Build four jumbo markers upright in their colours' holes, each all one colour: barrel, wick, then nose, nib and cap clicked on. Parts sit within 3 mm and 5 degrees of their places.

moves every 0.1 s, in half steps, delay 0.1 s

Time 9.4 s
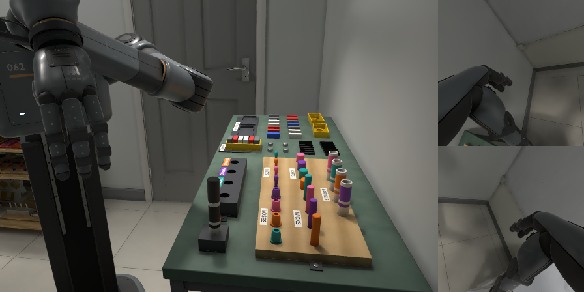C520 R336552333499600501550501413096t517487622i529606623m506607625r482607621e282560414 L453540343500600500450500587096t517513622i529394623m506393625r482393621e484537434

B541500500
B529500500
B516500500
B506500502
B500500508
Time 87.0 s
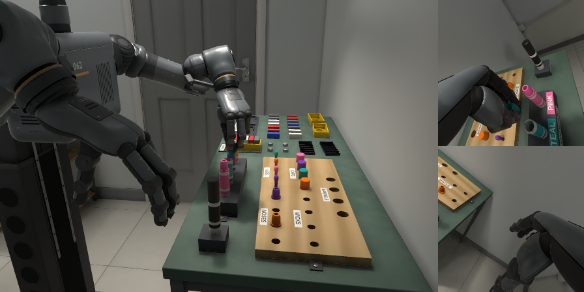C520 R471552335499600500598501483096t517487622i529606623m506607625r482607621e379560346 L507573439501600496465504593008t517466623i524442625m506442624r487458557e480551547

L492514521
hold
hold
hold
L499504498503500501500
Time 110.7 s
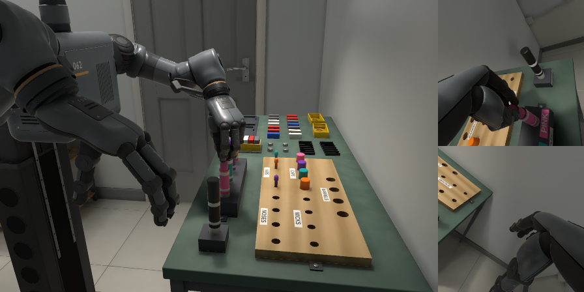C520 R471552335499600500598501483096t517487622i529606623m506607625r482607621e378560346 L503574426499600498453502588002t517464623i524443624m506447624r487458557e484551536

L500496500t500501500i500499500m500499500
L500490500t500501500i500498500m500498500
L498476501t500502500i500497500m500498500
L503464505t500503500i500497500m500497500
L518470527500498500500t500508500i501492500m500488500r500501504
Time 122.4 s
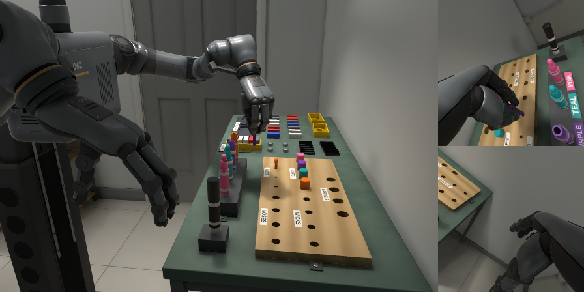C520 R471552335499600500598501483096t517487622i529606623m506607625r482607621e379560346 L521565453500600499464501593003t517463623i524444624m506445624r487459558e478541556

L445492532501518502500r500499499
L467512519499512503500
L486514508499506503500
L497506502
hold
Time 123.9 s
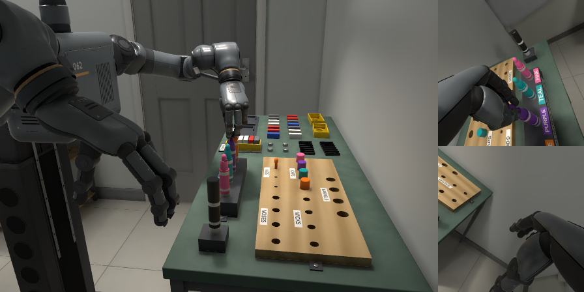C520 R471552335499600500598501483096t517487622i529606623m506607625r482607621e379560346 L508573460499600500477500597003t517463623i524444624m506445624r486457556e470541565

hold
hold
Lt501493499i500504499m500503499
L500498500t500498500i500501500m500501500
L500494500t500501500i500499500m500499500
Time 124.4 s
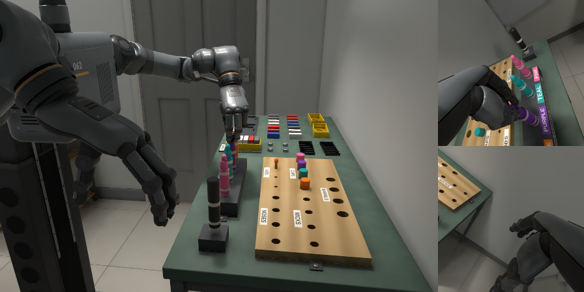C520 R471552335499600500598501483096t517487622i529606623m506607625r482607621e379560346 L508574460500600500477500597003t517464624i524443625m506445624r486457556e469542565

L500490500i500499500m500499500
L500476500t500502499i500498499m500498499
L504466502t500502500i500498500m500498500
L528474512500494500500t500506500i501494500m500492500r500501502
L555492523500488500500t500508500i501492500m500490500r500501505
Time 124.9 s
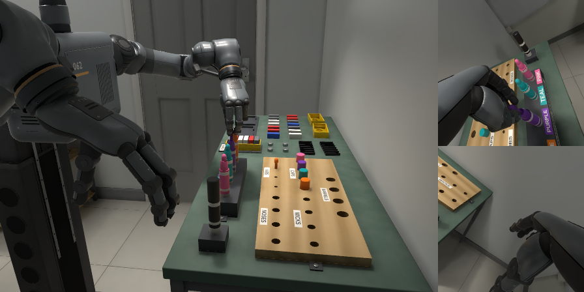C520 R471552335499600500598501483096t517487622i529606623m506607625r482607621e379560346 L509569461500600500477500597009t517467623i525440624m506442624r486457557e470540565

L575516530500486500500t500506500r500502506
L585536534500486500500r500502506
L586550536500484500500r500501505
L580556534500482500500
L570564529499484498500r500500502
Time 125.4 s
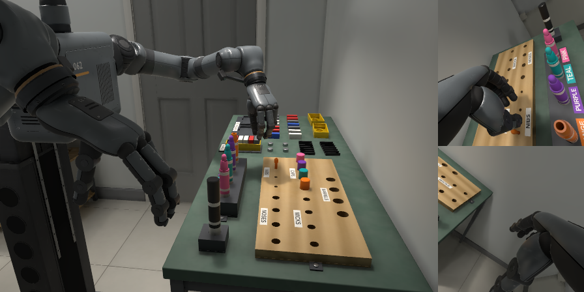C520 R471552335499600500598501483096t517487622i529606623m506607625r482607621e379560346 L531577469499600500463500593024t517473623i525433624m506433624r487460565e471541564

L558568524499486498500
L538562517502488499500
L518546508502490499500
L505526501
hold
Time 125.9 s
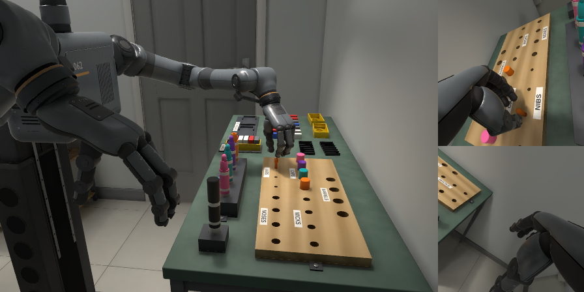C520 R471552335499600500598501483096t517487622i529606623m506607625r482607621e379561346 L542592474499600500453499588024t517474623i525433624m506433624r487460566e471548561

hold
hold
L498514501t500498500i500501500m500502500
L498526501t500496500i500504500m500504500
L500526500t500496500m500504500
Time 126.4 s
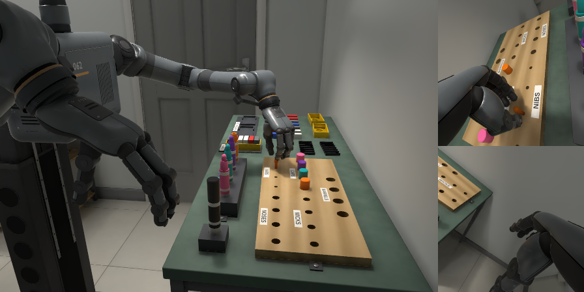C520 R471552335499600500598501483096t517487622i529606623m506607625r482607621e379560346 L542595474499600500453499588023t517473623i525434624m506434624r487460566e471549561

L500518500t500496500i500504500m500504500
L500510500t500497500i500504500m500504500
L500504500499500498500t500497500i500504500m500504500
Lt500497500i500504500m500505500
Lt500497500i500504500m500505500
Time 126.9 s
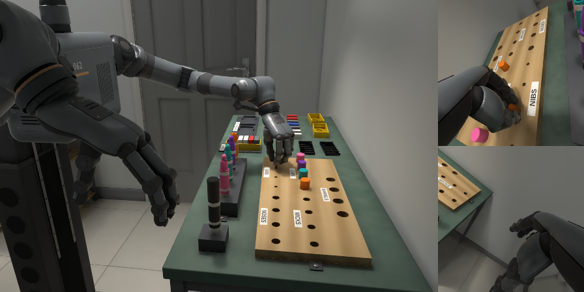C520 R471552335499600500598501483096t517487622i529606623m506607625r482607621e379560346 L542598474500600500453500588010t517467623i525440624m506440624r487460566e470550561

Lt500496500i500504500m500505500
Lt500496500i500504500m500505500
Lt500499500i500501500m500501500
L500498500t500496498i500501499m500502498
L498490501t501491497i500503498m500503497r500500497
L500476500t501489496i500504498m500504497
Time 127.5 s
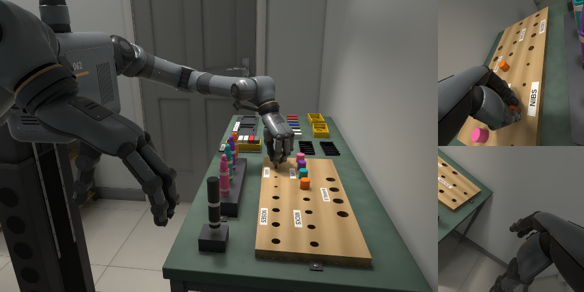C520 R471552335499600500598501483096t517487622i529606623m506607625r482607621e379560346 L542598474500600500453500588005t517465624i524443625m506445625r487460566e470550561

L500460500t501491497m500504498r500500497
L497450499i500504499r500500497
L487436501501506502500i500505499r500500497e506466510
L477424504500512500500r500500497
L461420504500516500500
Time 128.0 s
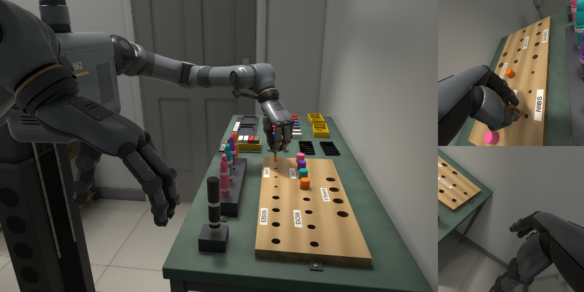C520 R471552335499600500598501483096t517487622i529606623m506607625r482607621e379560346 L541586474499600500454500589003t517463623i524443624m506445624r487460561e471545562

L443420505501516502500m500505498r500499497
L431426508501516502500
L423436510498516501500
L420448510498516501500r500499499
L422464509501516502500
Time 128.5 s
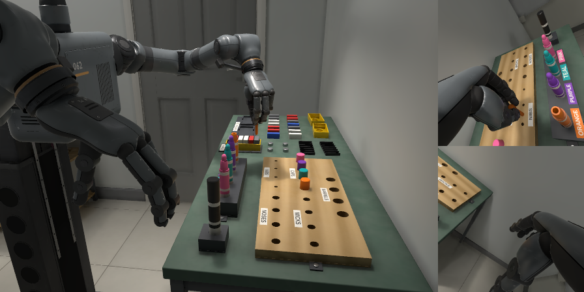C520 R471552335499600500598501483096t517487622i529606623m506607625r482607621e379560346 L525565476500600499468501595003t517463623i524444625m506445624r487459558e466535570

L440490507501512502500
L463512503499508503500
L482514501
hold
hold
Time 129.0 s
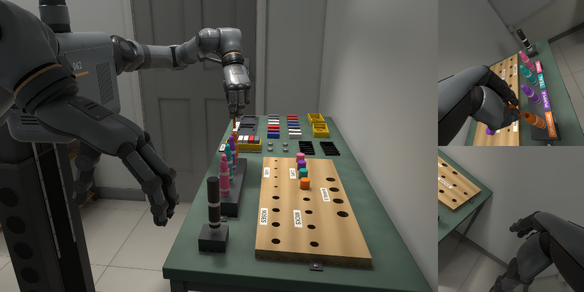C520 R471552335499600500598501483096t517487622i529606623m506607625r482607621e379560346 L511563478500600499477501597003t517464623i524444625m506445624r487458557e460532575

hold
L500508500499500503500
L500516500496500505500
L501522502
L501524502
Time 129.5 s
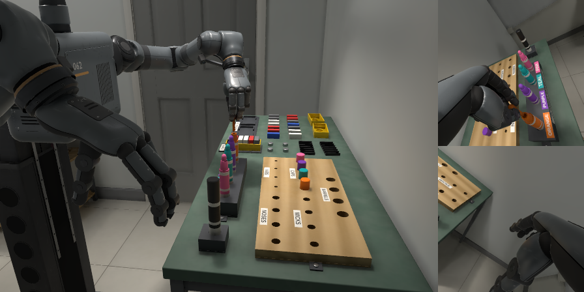C520 R471552335499600500598501483096t517487622i529606623m506607625r482607621e379560346 L511565477497600498477502597003t517464623i524444625m506445624r487458557e459533575

L500530500
L499536498
L500532500
L500526500
L500514500
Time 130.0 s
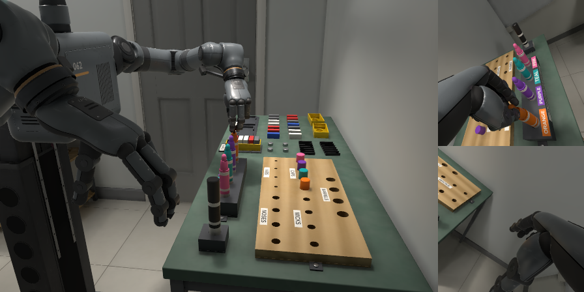C520 R471552335499600500598501483096t517487622i529606623m506607625r482607621e379560346 L511574478497600498477502597003t517464623i524444625m506445624r487458557e458536576

hold
Lt500492498i500505498m500503499r500499499
hold
Lt500494498i500504498m500502499
Lt500498500i500501500m500501500
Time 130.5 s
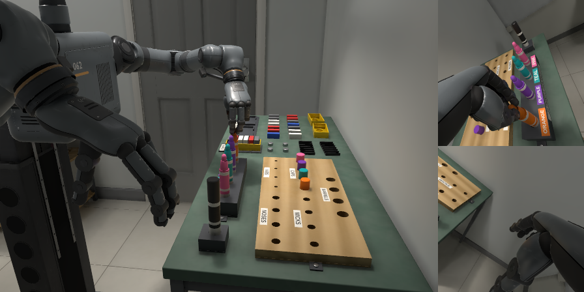C520 R471552335499600500598501483096t517487622i529606623m506607625r482607621e379560346 L511574477497600497477502597003t517464623i524444624m506445624r486457556e458537576

L501498502t501500500i500499501m500499500r500501501
L500496500t501501500i500498500
L500490500t500501500i500498500m500498500
L500476500t500502500i500497500m500498500
L501464497499498498500t500506500i501493500m500492500r500500501e506480499
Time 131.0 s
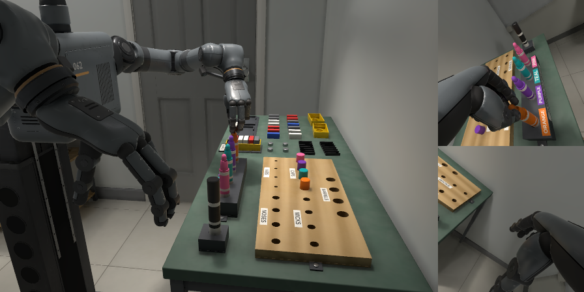C520 R471552335499600500598501483096t517487622i529606623m506607625r482607621e379560346 L511573478497600498477502597007t517466623i525441625m506443624r487458557e458536576

L500464479497488495500t500508500i501491500m500490500r500501505
L500472461493478492500t500506500i501494500r500502506
L500480449489472490500r500501506
L500486444489470490500i500499500r500500504
L501492442489470490500r500500503
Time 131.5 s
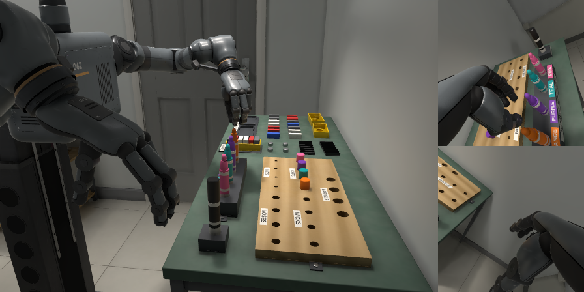C520 R471552335499600500598501483096t517487622i529606623m506607625r482607621e379561346 L512565469505600492461509592024t517473623i525433625m506433624r487460564e460535574

L501494442488470488500
L500494440488470488500
L501496442488470488500
L501498442488470488500
L501498439488470488500
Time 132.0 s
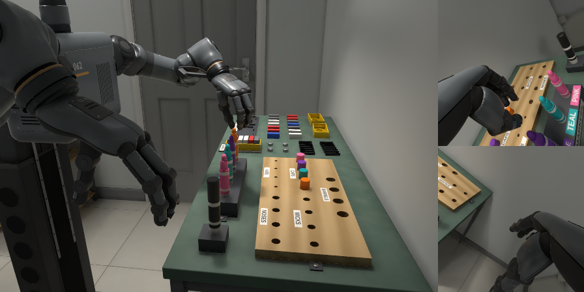C520 R471552335499600500598501483096t517487622i529606623m506607625r482607621e379561346 L512563452518597486438523575025t517474623i525432625m506433624r487460566e468546564

L501498439488470488500
L502500441488470488500
L502502441488470488500
L502502441489470490500
L500502440491470489500
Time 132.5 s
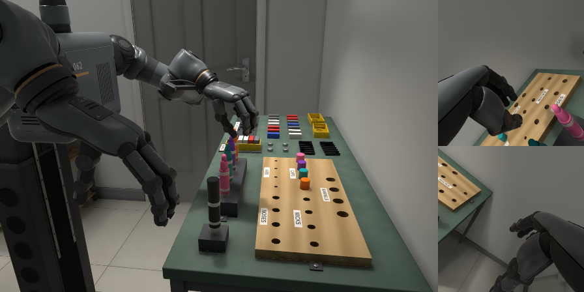C520 R471552335499600500598501483096t517487622i529606623m506607625r482607621e379560346 L513563435532593482422537551025t517474623i525432625m506433624r487460566e477558544

L501506442491472489500
L500510449489476490500e510512429
L500512461492480491500
L502506480497488495500
L501502495
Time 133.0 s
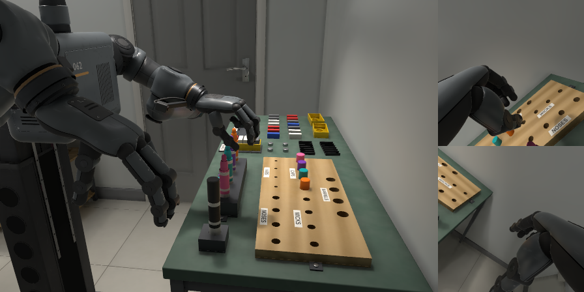C520 R471552335499600500598501483096t517487622i529606623m506607625r482607621e379560346 L514565422544588484417547529025t517474623i525432625m506433624r487460566e481563524

hold
hold
hold
Lt515495500i501490501m500495502r500500502
Lt538478493i503466498m500478505r500501515
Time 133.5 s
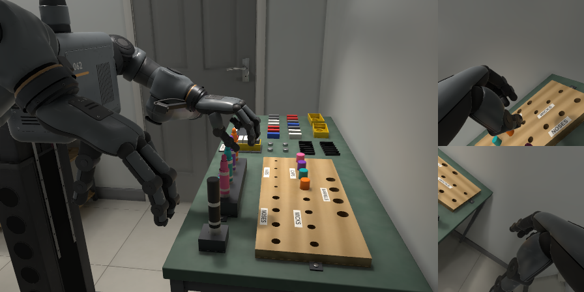C520 R471552335499600500598501483096t517487622i529606623m506607625r482607621e379561346 L514565421544588485417547529025t518473623i525432625m506433624r487460566e481564522

Lt548459478i506441485m500445498r499475546
Lt534445463i506444475m500433484r494424545
Lt502444458i504466479m500448478r492404515
Lt489464473i502486488r493424482
Lt489484489i501492492m500490491
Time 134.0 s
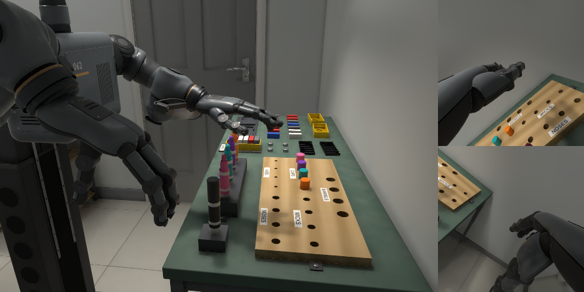C520 R471552335499600500598501483096t517487622i529606623m506607625r482607621e379561346 L514565421544588485417547529030t569407580i533364603m506358611r480376613e481564522

Lt496496497m500492492r499489490
L500502500t496497498r500497497
L498514501498500501500
L498530501
L500552500
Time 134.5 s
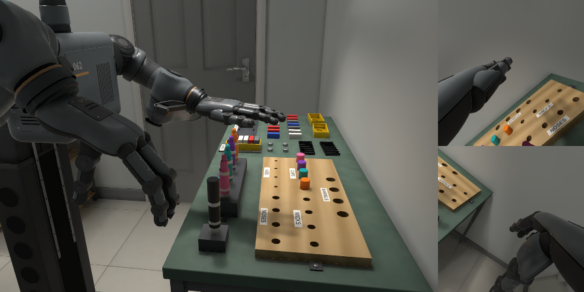C520 R471552335499600500598501483096t517487622i529606623m506607625r482607621e379561346 L514567421544588484416547529028t559397574i533358597m506348602r478356597e480564523

L500570500e485516514
L500574500e485516514
L500572500e484516512
L500560500e486514508
L500548500e489512504
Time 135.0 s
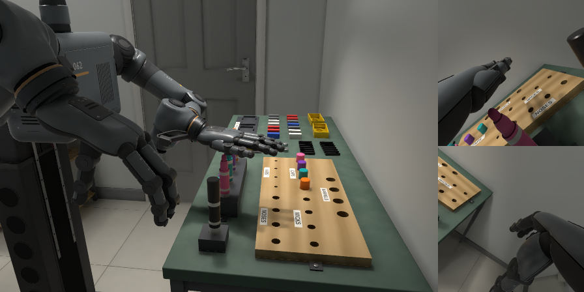C520 R471552335499600500598501483096t517487622i529606623m506607625r482607621e379560346 L514586421544588484416547529028t559397574i533358597m506348602r478356597e476569526

L500536500e492508502
L500530500
L501532502
L501538502
L502542503
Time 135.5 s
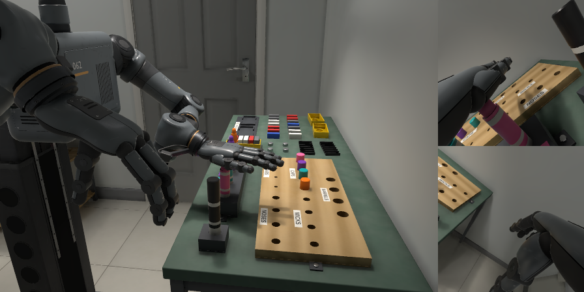C520 R471552335500600500598500483096t517487622i529606623m506607625r482607621e379560346 L513593421544588483417547528028t559397574i533358597m506348602r478356597e474571527

L506546503
Lt498499500
L509544504501498497500
hold
Lt499499500
L509538504
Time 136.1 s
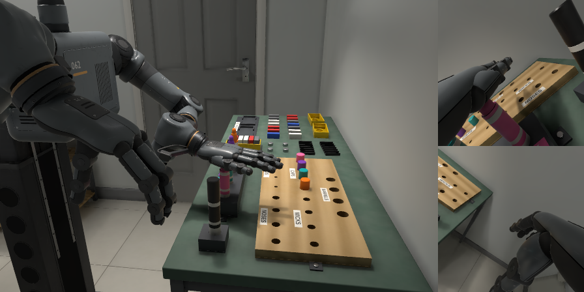C520 R470552335500600500598500483096t517487622i529606623m506607625r482607621e378560346 L513594421542589484416545529028t560397574i533358597m506347602r478356597e473572527

L509514504e501498506
L509486504e507492505
L509460504t496499500e509488504
L506440510t496499500
L502450531t499500500
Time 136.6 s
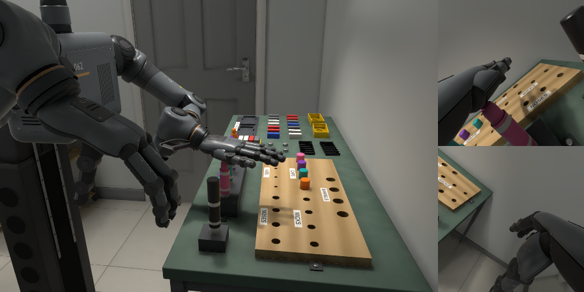C520 R472552335499600500598501483096t517487622i529606623m506607625r482607621e379561346 L515588422543589484416546529027t557396574i533358597m506347602r478356597e475570527

L505470553t501500500
L508498565t502500500
L511518566e480488569
L507534547e481492551
L502542524t501501500e484502528
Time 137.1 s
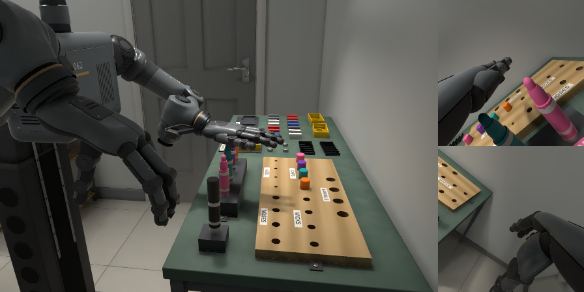C520 R471552335499600500598501483096t517487622i529606623m506607625r482607621e379560346 L516585437545588484417547528028t558397574i533358597m506347602r478356597e472567540

L501540509
L501532502t499500500
L503534501
L501538502
L502542503
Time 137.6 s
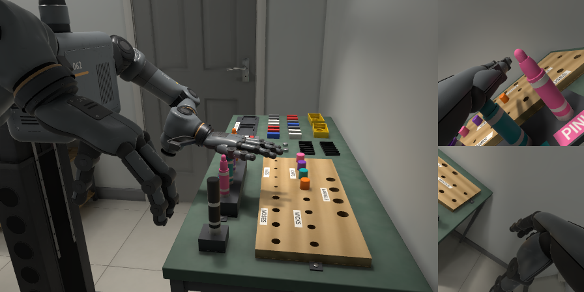C520 R471552335500600500598500483096t517487622i529606623m506607625r482607621e379560346 L517593438545588483417548528028t558397574i533358597m506347602r478356597e469568544

L505544504
hold
L509544504
L509544504
L504504500500500500500
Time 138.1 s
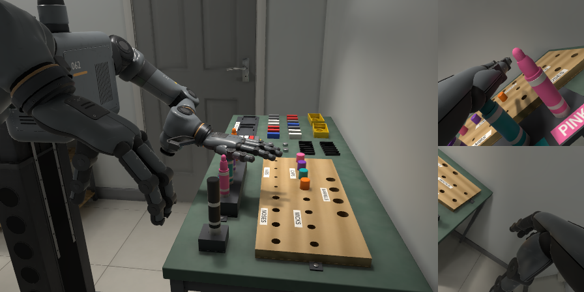C520 R470552335500600500598500483096t517487622i529606623m506607625r482607621e378560346 L516594438543589484416546529028t558397574i533358597m506347602r478356597e469569544

hold
R506502499 L511506498
hold
hold
hold
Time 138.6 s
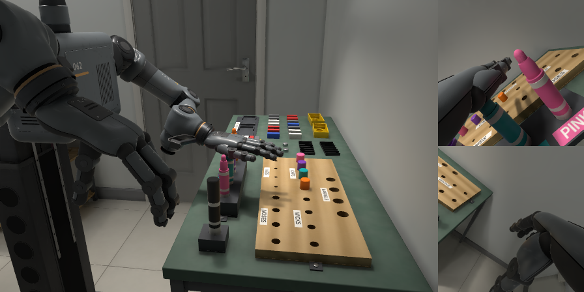C520 R471552335499600500598501483096t517487622i529606623m506607625r482607621e379561346 L516593438542589484416545529028t558397574i533358597m506347602r478356597e469569544

hold
L502502499500498496500
L500492500499498494500
L500470504
L502450511e511482510
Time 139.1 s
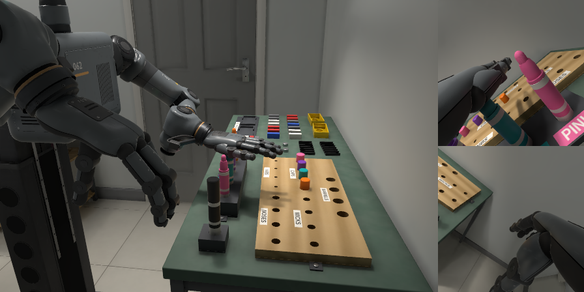C520 R471552335499600500598501483096t517487622i529606623m506607625r482607621e378561346 L516592438545588484417547528028t558397574i533358597m506347602r478356597e469569544

L505454532e504474530
L508472553e486472552
L511496566e475472563
L512518567
L508536549
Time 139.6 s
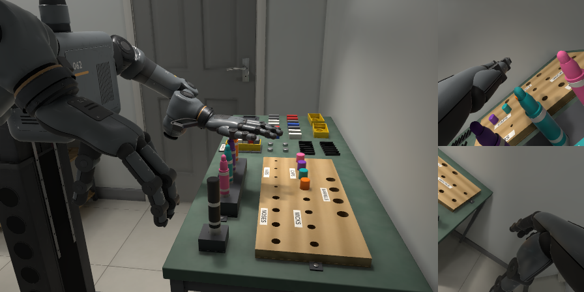C520 R471552335499600500598501483096t517487622i529606623m506607625r482607621e378560346 L518585451545588484417548528028t558397574i533358597m506347602r478356597e467563554

L503544526
L502540508
L503532501
L503532501t501500500e496506498
L502542503e495508499
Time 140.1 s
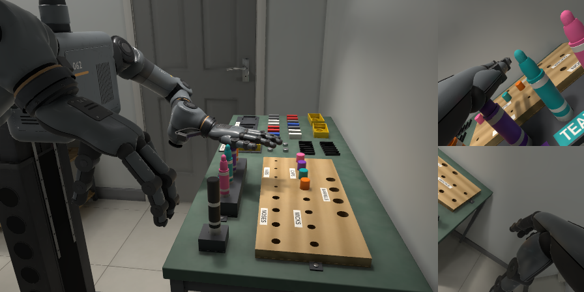C520 R471552335499600500598500483096t517487622i529606623m506607625r482607621e378560346 L519593455545588483417548528028t558397574i533358597m506347602r478356597e461563560

L505546504t499499500e493510500
L505550504
L507550505
Lt499500500
Lt499500500
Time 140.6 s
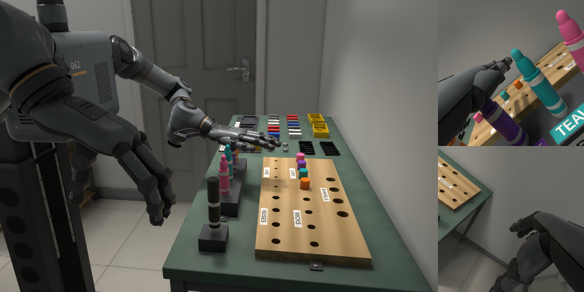C520 R470552335500600500598500483096t517487622i529606623m506607625r482607621e378560346 L518594455544588484416547529028t559397574i533358597m506347602r478356597e462562560

Lt497499500
L510544506
L510520506
L512492505t498499500
L510466506
L506446510e504478514
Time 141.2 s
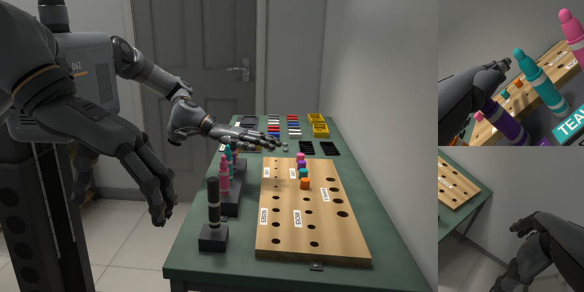C520 R471552335499600500598501483096t517487622i529606623m506607625r482607621e378561346 L519593456542589485416545529028t557397574i533358597m506347602r478356597e462562560

L501452530t501500500e495464531
L504470551e478456545
L509496562e463458552
L510518564e458464548
L507536547t501500500e467482531
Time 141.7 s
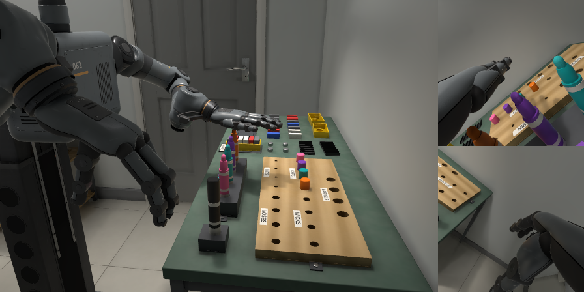C520 R471552335499600500598501483096t517487622i529606623m506607625r482607621e378560346 L521584466545588484417548528028t558397574i533358597m506347602r478356597e458552570

L502544524
L502538508
L503532501t497499500
L503534501
L502544503
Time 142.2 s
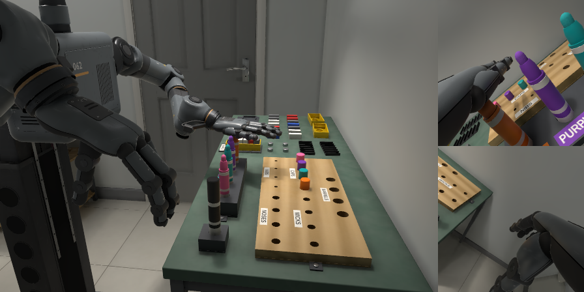C520 R471552335499600500598501483096t517487622i529606623m506607625r482607621e379560346 L522592473546587484417549528028t560397574i533358597m506347602r478356597e453552573

L503548505t500500501
L506550506
Lt499500500
Lt499500500
Lt497499500
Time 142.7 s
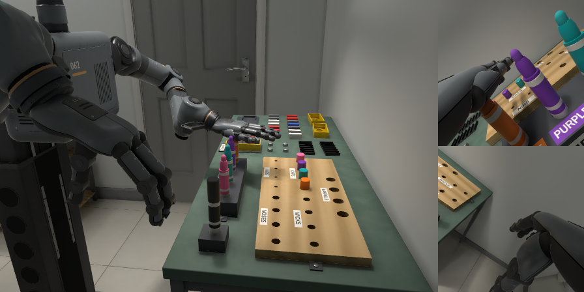C520 R470552335500600500598500483096t517487622i529606623m506607625r482607621e378561346 L521594472544588484417547529029t561398574i533358597m506347602r478356597e453552573

Lt496498500
L508544507t497498499
L510522506t497498499
L510492506t497499499e499492505
L510450508499498503500t496499500e511460510
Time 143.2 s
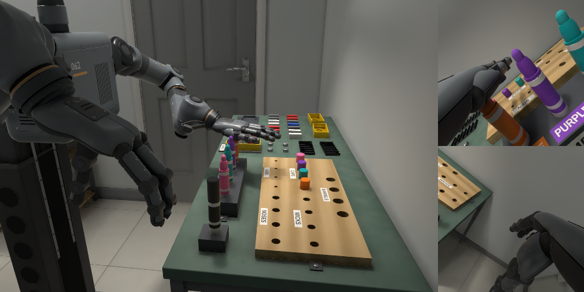C520 R471552335499600500598500483096t517487622i529606623m506607625r482607621e378561346 L522593473542589485415545529028t558397573i533358597m506347602r478356597e453551574

L501416509503500512500
L490424506504500511500t501500500
L490448503505500509500
L498462504504500507500t502501500
L499466503502500508500
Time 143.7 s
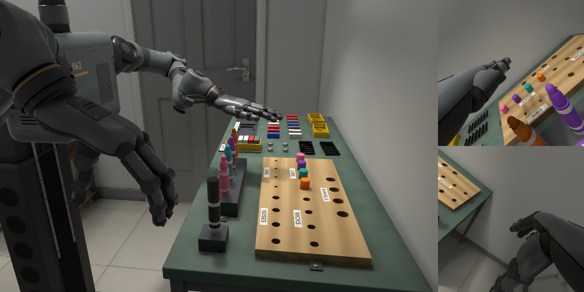C520 R471552335499600500598500482096t517487622i529606623m506607625r482607621e379560346 L521577475534593488412536530027t557396573i533358597m506347602r478356597e456539576

L497468495502502508500e499534491
L495462496504502507500e482624469
L496458509505498509500e474658443
L499460514503498510500e486620436
L500478507e497558460
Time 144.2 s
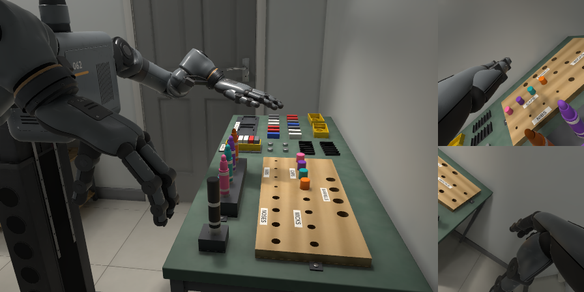C520 R471552335499600500598501482096t517487622i529606623m506607625r482607621e378560346 L520567476525596490409527531028t558397574i533358597m506347602r478356597e454557569

hold
hold
hold
hold
Lt512509506i499505506m500503503r500502502
